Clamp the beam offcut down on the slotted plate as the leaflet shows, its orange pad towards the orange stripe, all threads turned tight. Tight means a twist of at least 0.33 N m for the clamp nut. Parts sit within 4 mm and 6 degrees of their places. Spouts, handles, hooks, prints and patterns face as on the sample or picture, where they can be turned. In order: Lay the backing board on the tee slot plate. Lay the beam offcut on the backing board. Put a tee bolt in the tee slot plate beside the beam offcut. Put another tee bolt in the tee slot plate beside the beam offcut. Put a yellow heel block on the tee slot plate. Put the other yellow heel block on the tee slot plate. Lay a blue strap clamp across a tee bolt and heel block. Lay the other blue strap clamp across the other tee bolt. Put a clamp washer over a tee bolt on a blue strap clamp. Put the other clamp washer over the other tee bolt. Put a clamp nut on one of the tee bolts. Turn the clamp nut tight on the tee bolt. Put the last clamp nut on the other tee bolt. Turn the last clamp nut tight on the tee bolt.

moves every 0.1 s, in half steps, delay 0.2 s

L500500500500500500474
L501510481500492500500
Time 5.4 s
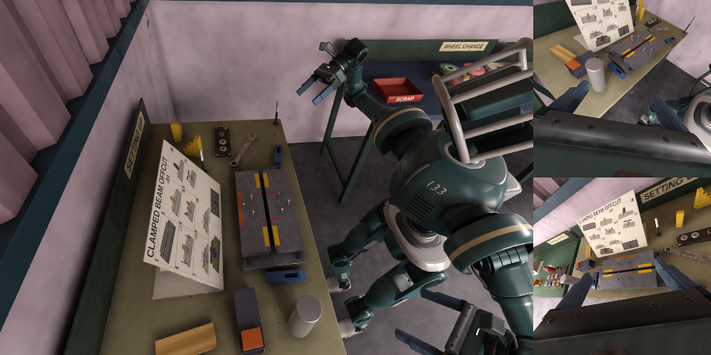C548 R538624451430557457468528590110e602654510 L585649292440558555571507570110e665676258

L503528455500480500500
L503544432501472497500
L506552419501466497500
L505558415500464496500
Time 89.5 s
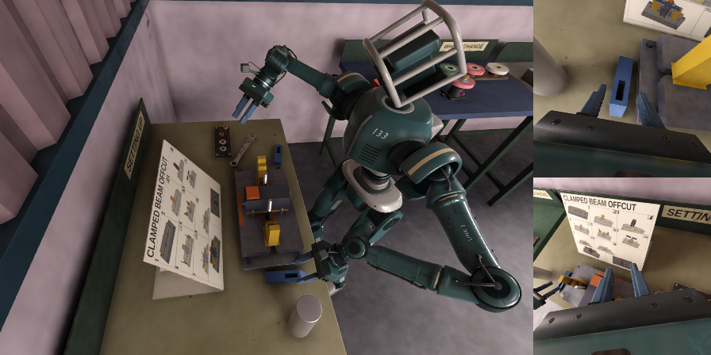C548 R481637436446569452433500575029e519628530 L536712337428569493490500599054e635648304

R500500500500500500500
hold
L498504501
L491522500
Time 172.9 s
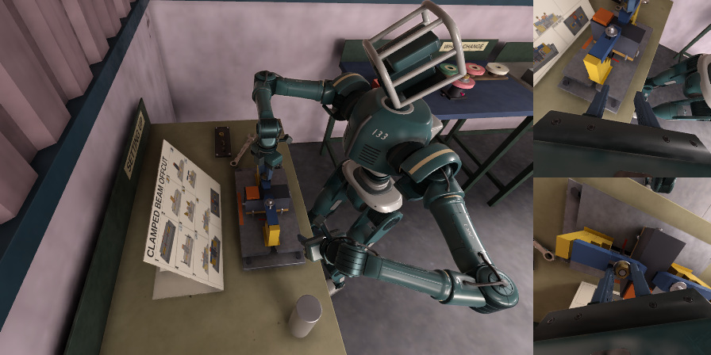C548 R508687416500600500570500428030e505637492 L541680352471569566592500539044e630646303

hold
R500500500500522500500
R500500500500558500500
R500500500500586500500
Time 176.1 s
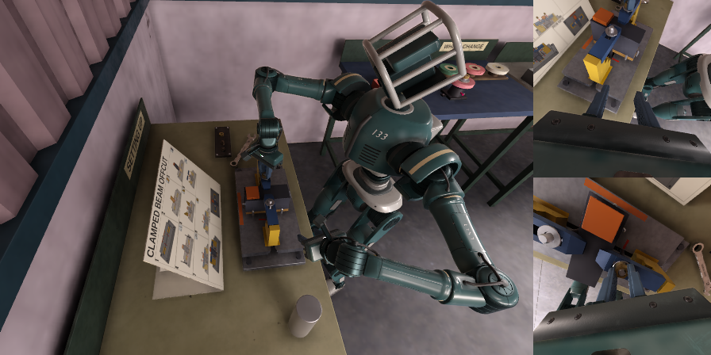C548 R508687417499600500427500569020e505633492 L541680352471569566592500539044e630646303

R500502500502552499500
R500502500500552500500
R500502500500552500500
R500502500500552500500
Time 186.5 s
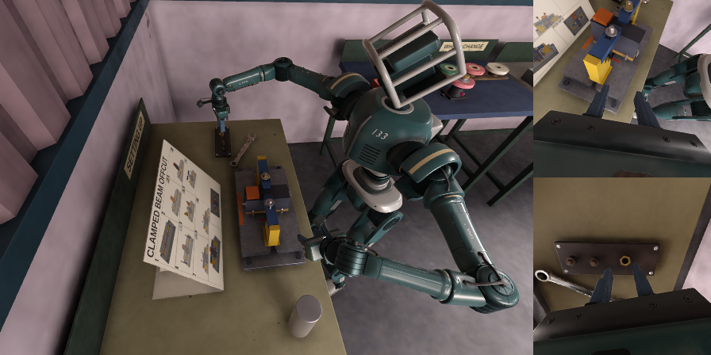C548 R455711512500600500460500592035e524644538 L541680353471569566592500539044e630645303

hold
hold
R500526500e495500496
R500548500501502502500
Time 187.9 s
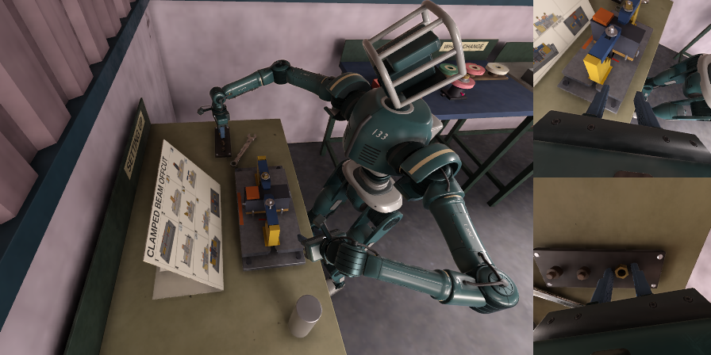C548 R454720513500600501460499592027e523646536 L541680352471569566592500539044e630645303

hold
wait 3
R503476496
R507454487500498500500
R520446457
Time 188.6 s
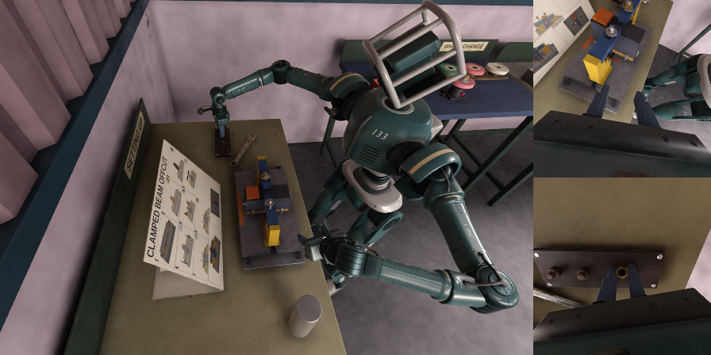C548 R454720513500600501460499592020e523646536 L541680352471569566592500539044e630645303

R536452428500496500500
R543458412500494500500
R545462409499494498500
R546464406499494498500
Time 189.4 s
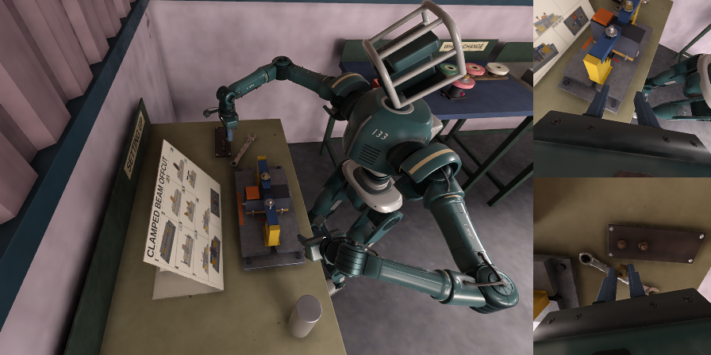C548 R466703486499600501455499589020e522641536 L541680352471569566592500539044e630645303

R545464409499494498500e471488456
R544462407497494499500e471484452
R543464408500494500500
R544464407500494500500
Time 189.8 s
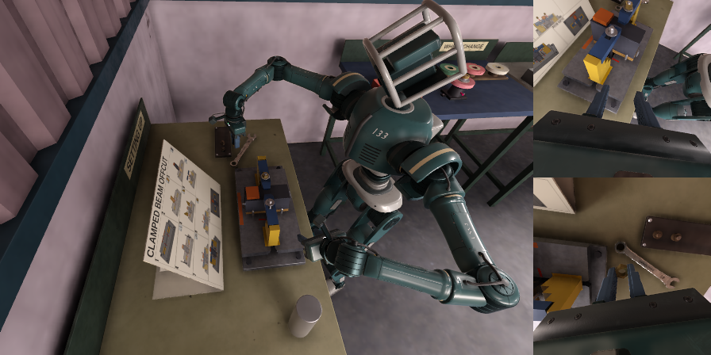C548 R477694464500600501450499587020e516638528 L541679352471569566592500539044e630645303

R545464409500494500500
R544464407500494500500
R544466407500494500500
R544468407499494498500
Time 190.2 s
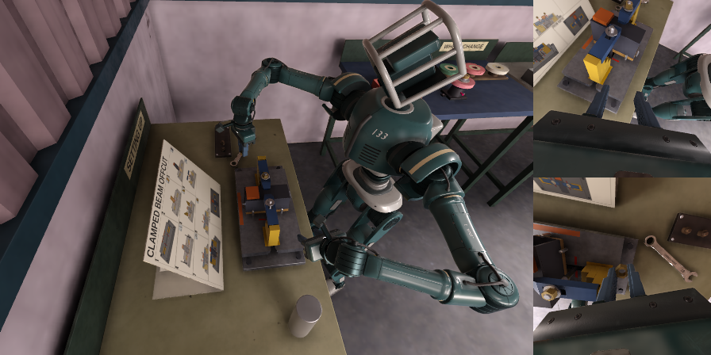C548 R487686444499600501447499585020e510635515 L541680352471569566592500539044e630645303

R544468407499494498500
R542472406500494500500e491478414
R543476403498494501500e497474408
R544480402498494501500e503482409
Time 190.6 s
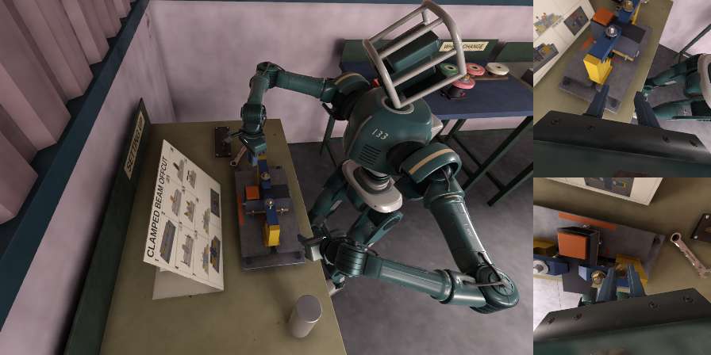C548 R496679423500600501443499582020e506631497 L541680352471569566592500539044e630645303

R544484402498494501500
R542498402498494501500
R540512407498494501500
R529530433
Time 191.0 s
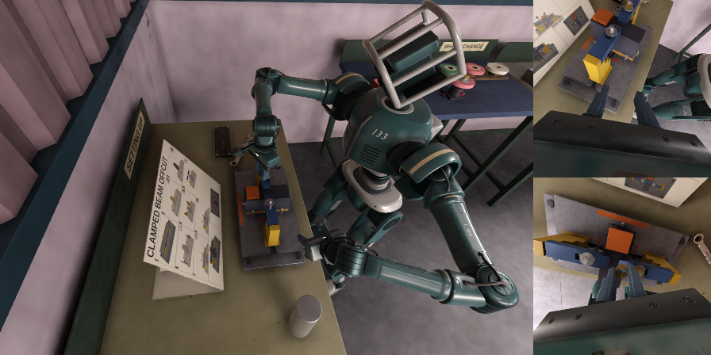C548 R506675402499600501439499579020e506627477 L541680352471569566592500539044e630645303

R518540463
R506530485
hold
hold
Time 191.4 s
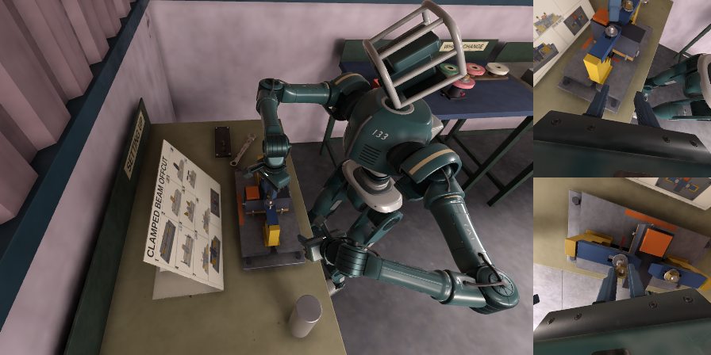C548 R513680387499600500437499578020e509629462 L541680352471569566592500539044e630645303

hold
R500502500
R500508500
R501510502
R501510502499500498500
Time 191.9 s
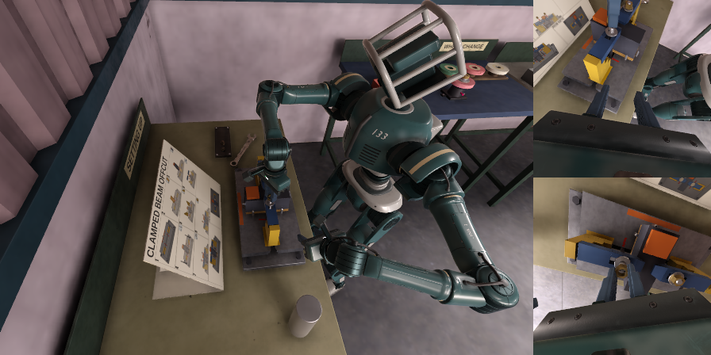C548 R513681387499600500437499578020e509630462 L541680352471569566592500539044e630645303

R500510500
R500508500
R500508500
R500508500
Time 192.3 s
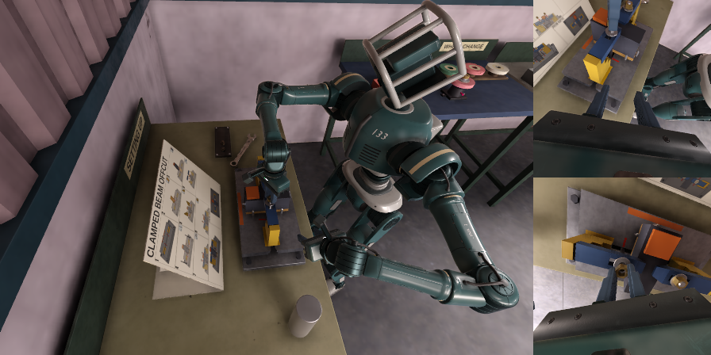C548 R513684387500600499437500578020e509631462 L541680352471569566592500539044e630645303

R500508500
hold
R500500500
hold
hold
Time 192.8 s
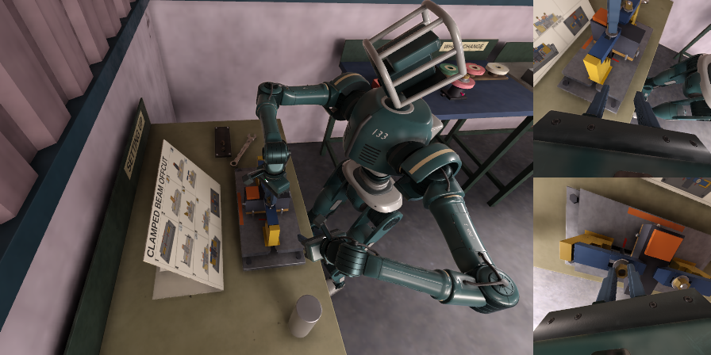C548 R513685387500600500437500578020e509632462 L541680352471569566592500539044e630645303

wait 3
R500500500500542500500
R500500500500584500500
R500500500502602499500
R500500500501602497500
R500500500500602500500
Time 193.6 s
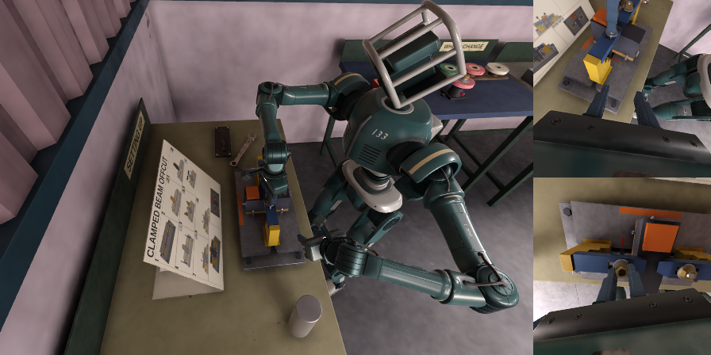C548 R513685387499600499455500589020e509631462 L541680352471569566592500539044e630645303

R500500500500604500500
R500500500501604497500
R500500500501604497500
R500500500502604499500
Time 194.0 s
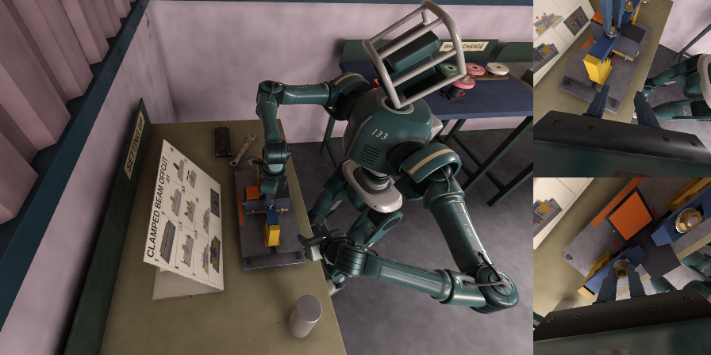C548 R513685387499600500538501593020e509630462 L541680352471569566592500539044e630645303

R502500499502596499500
R500500500500560500500
R500500500499522498500
hold
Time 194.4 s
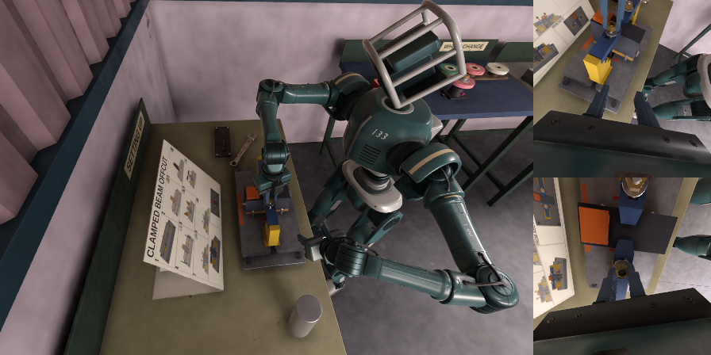C548 R513685387500600500591500542020e509629462 L541680352471569566592500539044e630645303

hold
R502500499500500500500
hold
R500500500500500500510
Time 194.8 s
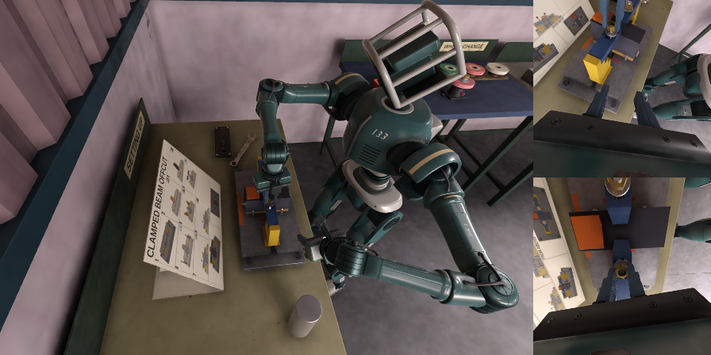C548 R512685387500600500594500533020e509629462 L541680352471569566592500539044e630645303

hold
R500500500
hold
R500500500500476500500
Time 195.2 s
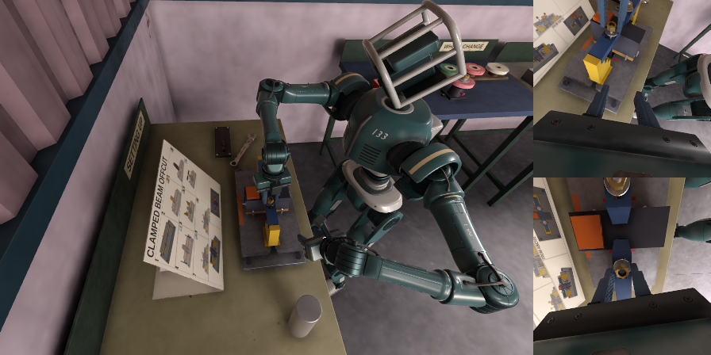C548 R513685387500600500594500533030e509629462 L541680352471569566592500539044e630645303

R500500500500434500500
R500500500500404500500
R500500500498392501500
R500500500498390501500
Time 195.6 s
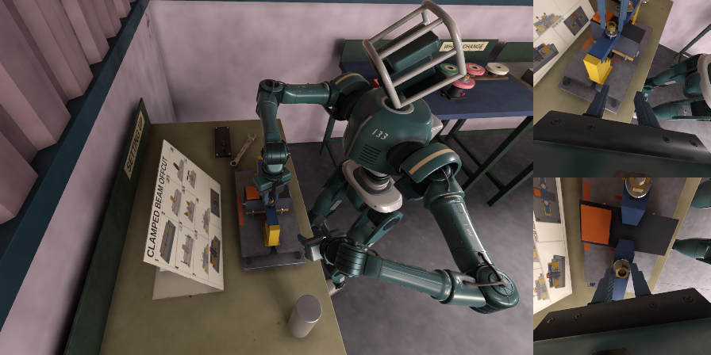C548 R513685387500600500585500553030e509629462 L541680352471569566592500539044e630645303

R501500502500392500500
R500500500500392500500
R500500500500392500500
R500500500499390503500
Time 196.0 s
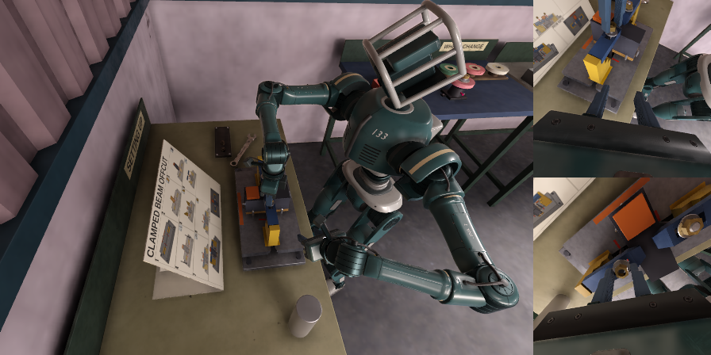C548 R513685387500600500511500599030e509631462 L541680352471569566592500539044e630645303

R500500500499390503500
R500500500500392500500
R500500500500392500500
R500500500500390500500
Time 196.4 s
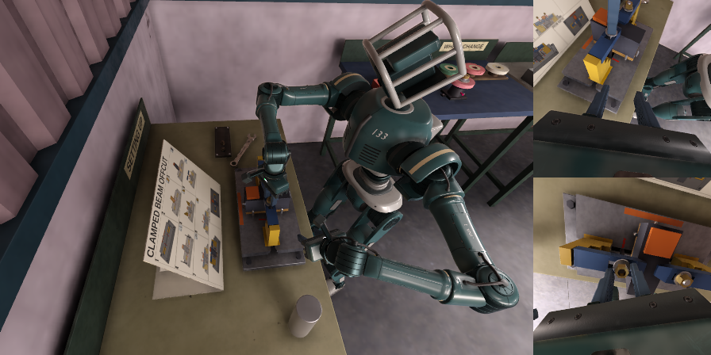C548 R513685387499600500436500577030e508632462 L541680352471569566592500539044e630645303

R500500500500390500500
R500500500500392500500
R500500500498392501500
R500500500498392501500
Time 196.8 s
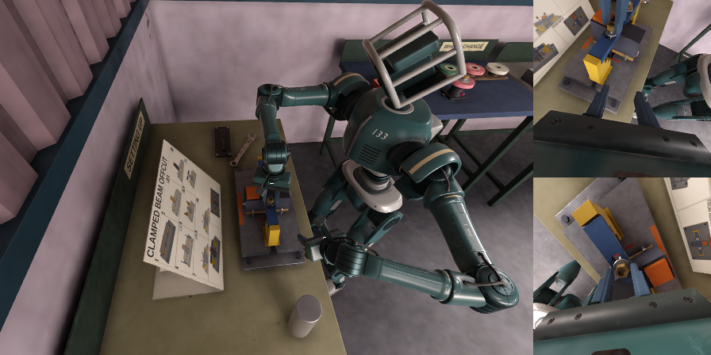C548 R513685387500600500400500507030e508633462 L541680352471569566592500539044e630645303

R500500500500392500500
R500500500500390500500
R500500500500390500500
R500500500500392500500
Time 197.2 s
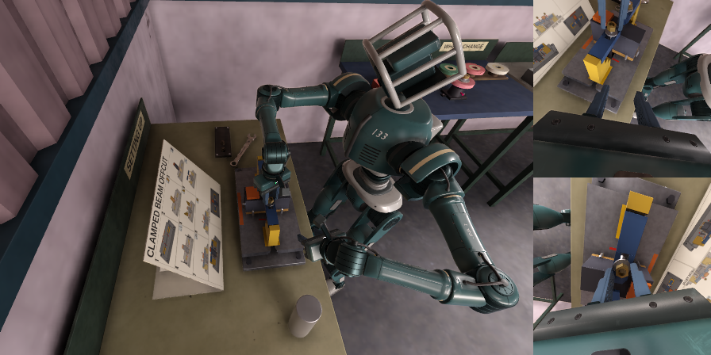C548 R513685387499600499419499441030e508634462 L541680353471569566592500539044e630645303

R500500500500392500500
R500502500498392501500
R500500500498392501500
R500500500500392500500
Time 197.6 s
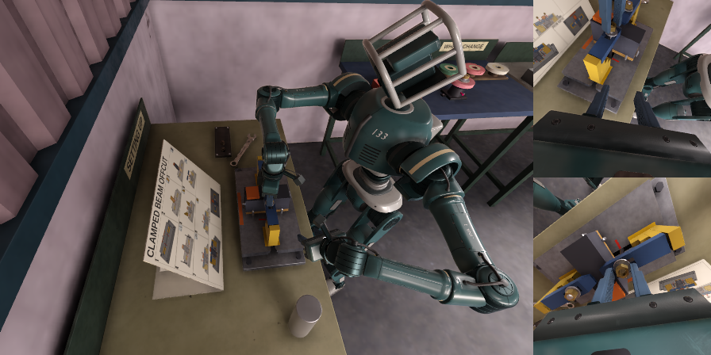C548 R513685387500600499487499401030e508635462 L541680352471569566592500539044e630645303

R500500500501390502500
R500500500498414501500e500492500
R500500500500458500500
hold
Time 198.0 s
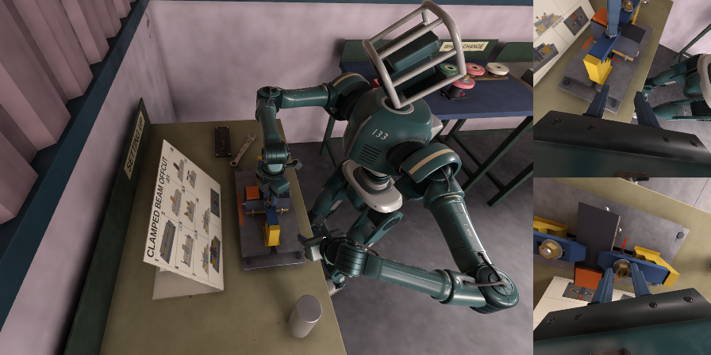C548 R513685387500600499562500422030e508636462 L541680352471569566592500539044e630645303

hold
R500500500500500500500
hold
hold
R500500500500500500471
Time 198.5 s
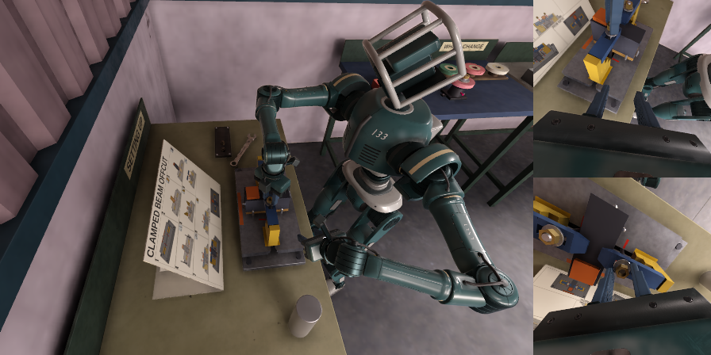C548 R513685387500600499576500435030e508635462 L541680352471569566592500539044e630646303

hold
hold
hold
R500500500500526500500
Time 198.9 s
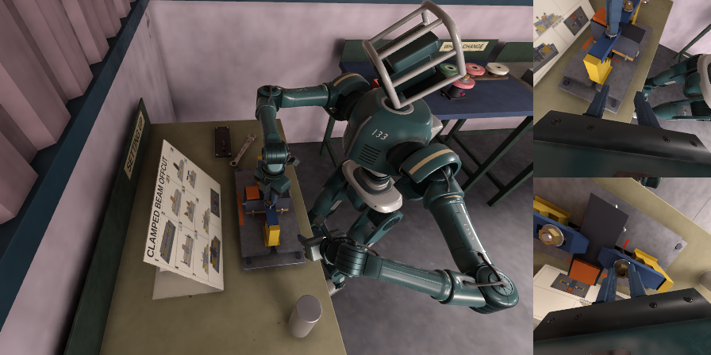C548 R513685387500600499576500435020e508635462 L541680352471569566592500539044e630646303

R500500500500568500500
R500500500500598500500
R500500500500608500500
R500500500500610500500
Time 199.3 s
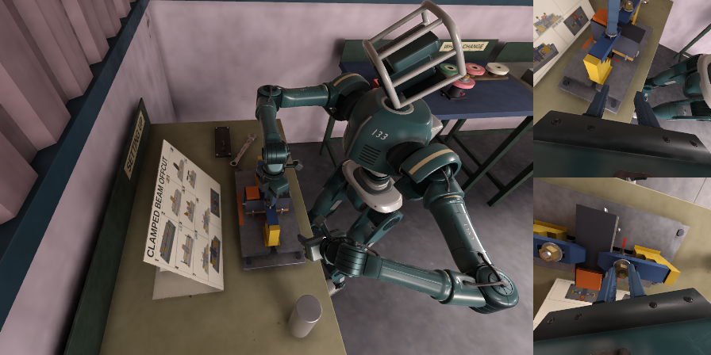C548 R513685387500600499551500414020e508635462 L541680352471569566592500539044e630646303

R500500500500610500500
R500500500500610500500
R500500500499610498500
R500500500499612498500
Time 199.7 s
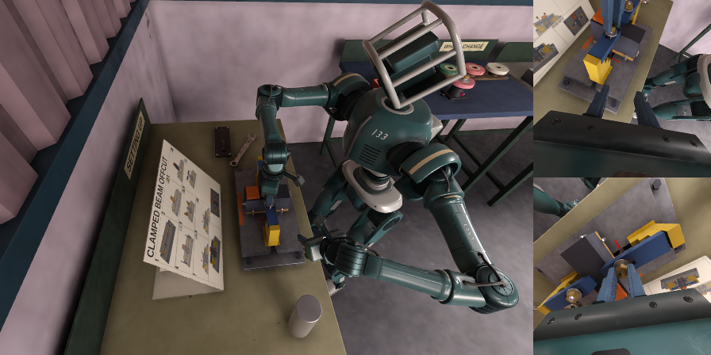C548 R513685387499600499473499404020e508634462 L541680352471569566592500539044e630646303

R500500500500612500500
R502502499502610499500
R502502499502610499500
R500502500499610498500
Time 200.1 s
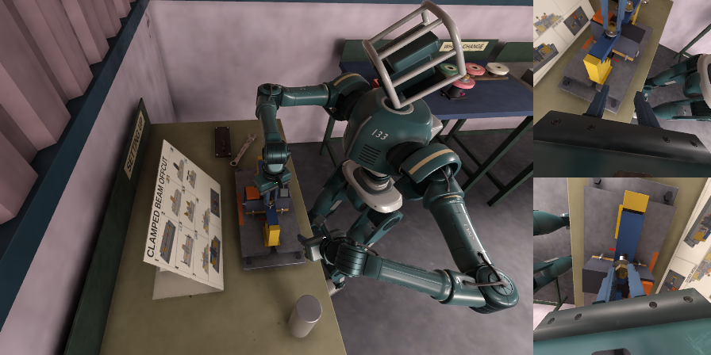C548 R513685387499600499411499454020e508633463 L541680352471569566592500539044e630646303

R501502502499610498500
R501502502499610498500
R502502499502610499500
R502502499502610499500
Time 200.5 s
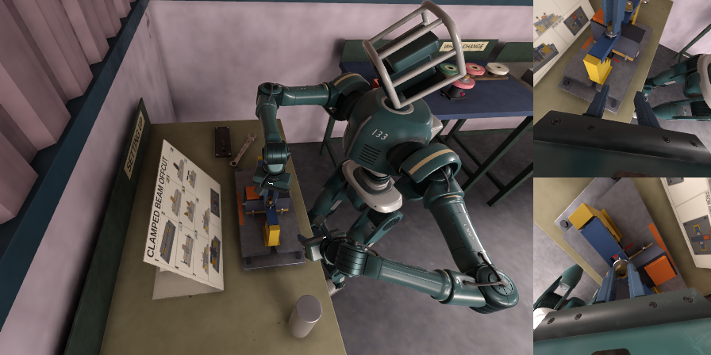C548 R513685387499600499406499533020e508632462 L541680353471569566592500539044e630646303

R502502499499610498500
R501502502499610498500
R501502502499610498500
R502502499501610497500
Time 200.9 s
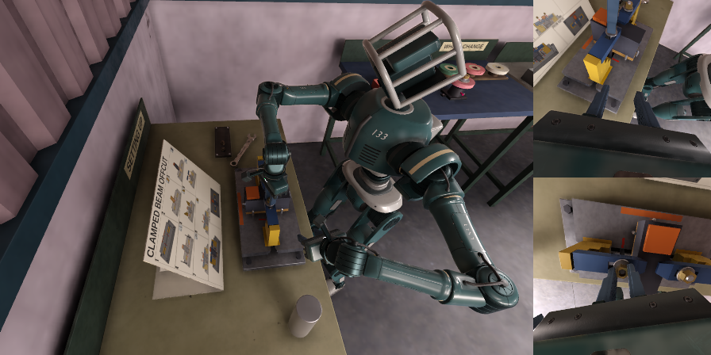C548 R513685387499600500460500592020e509631462 L541680352471569566592500539044e630646303

R502502499501612497500
R502502499499610498500
R503502501499610498500
R500502500499610498500
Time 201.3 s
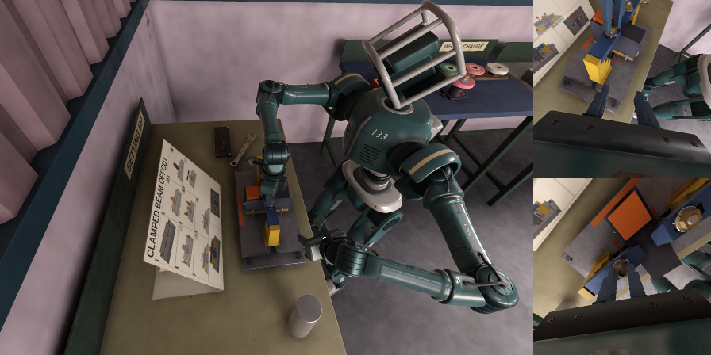C548 R513685387499600500539501592020e509630462 L541680352471569566592500539044e630646303

R500502500501610497500
R502502499501586497500
R502502499499542498500
R503502501499512498500
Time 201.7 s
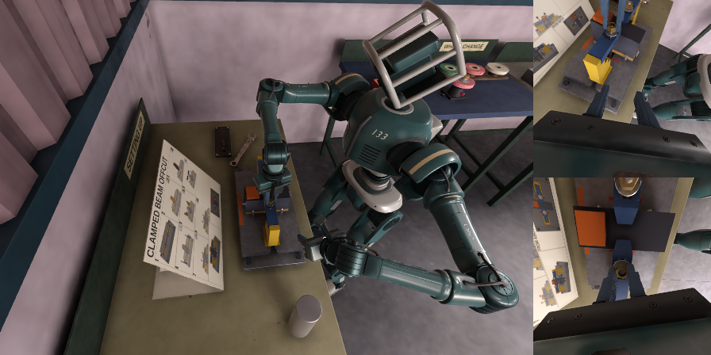C548 R513685387499600500590501544020e509629462 L541680352471569566592500539044e630646303

hold
hold
R500502500499498498510
hold
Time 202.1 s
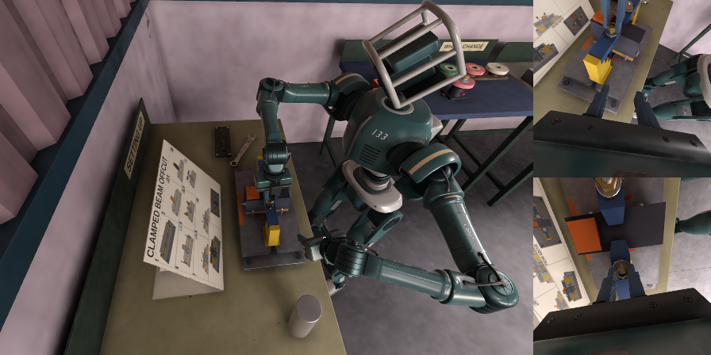C548 R513685387499600499597501525020e509628463 L541680352471569566592500539044e630646303

hold
hold
R500500500500476500500
R500500500500434500500
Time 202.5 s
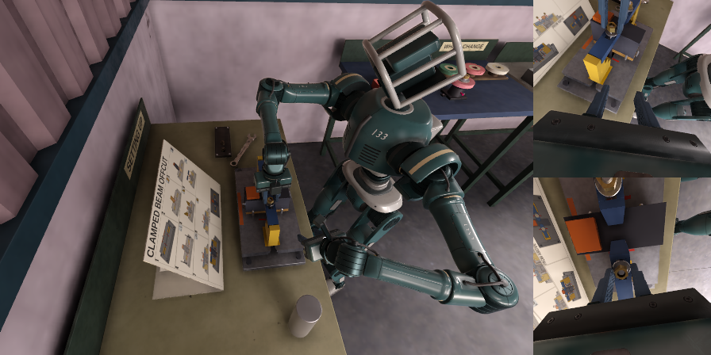C548 R513686387500600499597501526030e509628463 L541680352471569566592500539044e630646303

R500500500500402500500
R500500500500392500500
R501498497501392502500
R501498497499392503500
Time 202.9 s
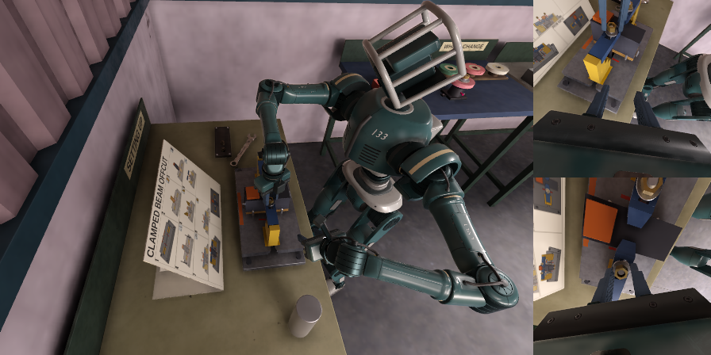C548 R513686387500600500571500571030e509630463 L541680352471569566592500539044e630646303

R500500500498390501500
R499502503500390500500
R498500501500392500500
R499500498500392500500
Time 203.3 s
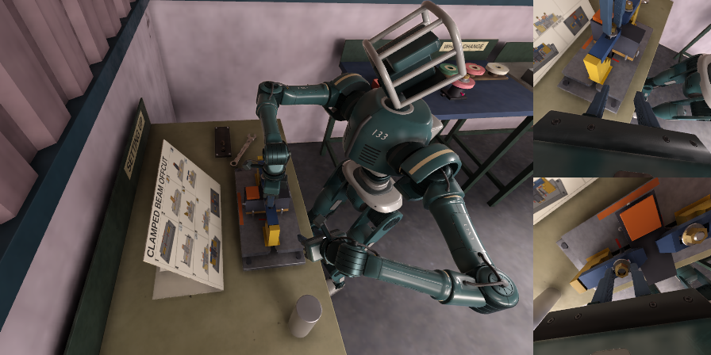C548 R513686387499600499508501600030e509631462 L541680352471569566592500539044e630646303

R500500500498392501500
R500500500498390501500
R500500500500390500500
R502500499501392502500
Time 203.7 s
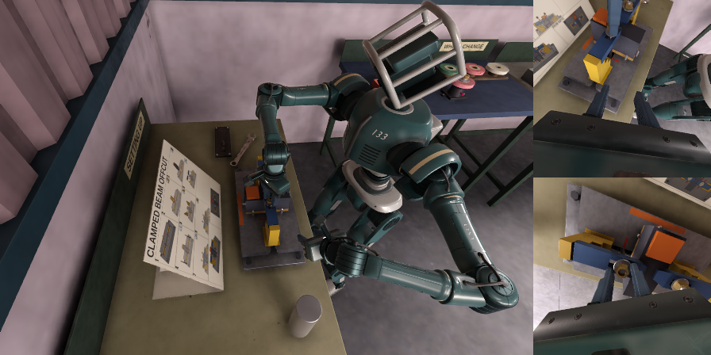C548 R513686387500600499427500568030e508633462 L541680352471569566592500539044e630646303

R502500499498392501500
R500500500498390501500
R498500501500392500500
R500500500500392500500
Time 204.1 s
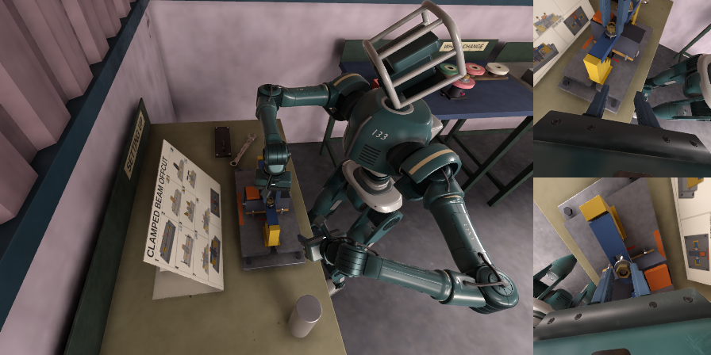C548 R513686387500600499400499494030e508634462 L541680352471569566592500539044e630646303

R501500497500392500500
R500500500500390500500
R500500500498390501500
R500500500498392501500
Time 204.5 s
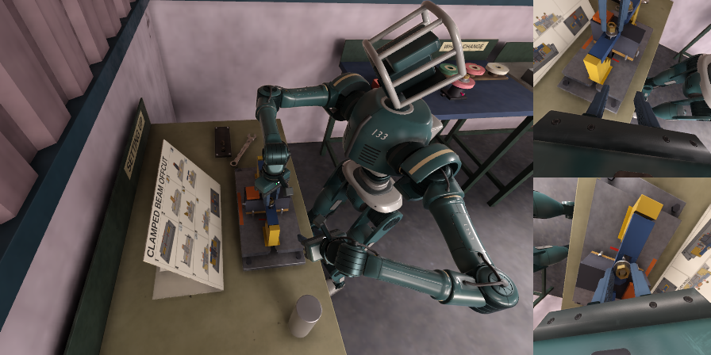C548 R513686387500600499435499424030e508635462 L541680352471569566592500539044e630646303

R500500500501392502500
R500500500501392502500
R500500500500392500500
R500500500500390500500
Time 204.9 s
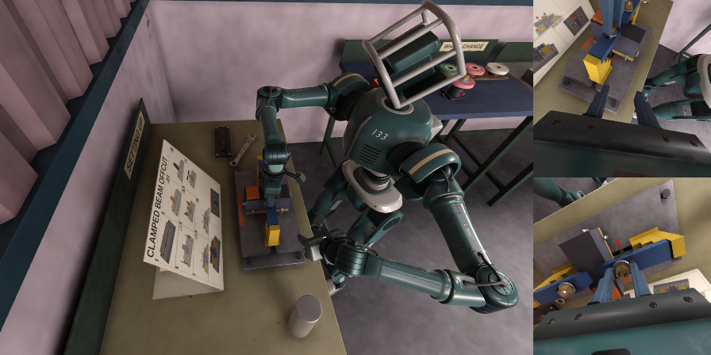C548 R513686387499600499510499400030e508636462 L541680352471569566592500539044e630646303

R500500500500414500500
R500500500500458500500
hold
hold
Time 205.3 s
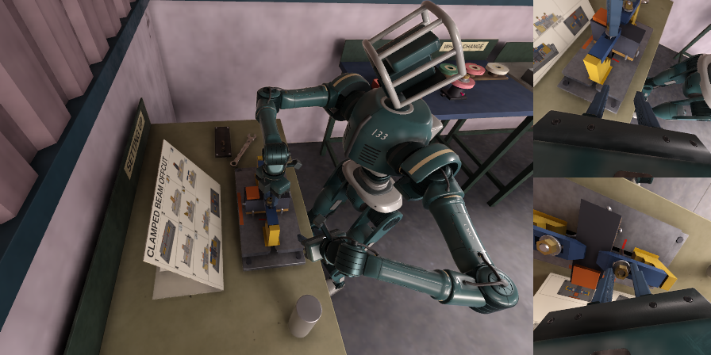C548 R513686387500600499570500429030e508636462 L541680352471569566592500539044e630646303

R500500500500500500471
hold
hold
hold
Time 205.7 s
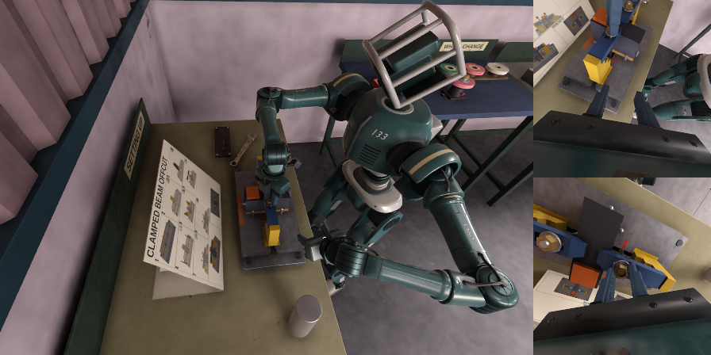C548 R513686387500600500571500430021e508636462 L541680352471569566592500539044e630646303

R499500498500508500500
R500500500500546500500
R500500500500586500500
R500500500500604500500
